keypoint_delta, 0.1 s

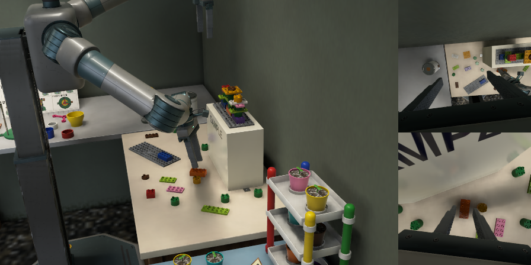R -50 852 1616, 19 98 -6, -28 0 -96, 48. L 6 408 1966, 0 100 0, 28 0 -96, 128. Base. Camera 911, -2 41 91, 100 5 0

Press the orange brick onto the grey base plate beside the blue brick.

R504508494501500502504500501 L500500500500500501500500501 B500500500
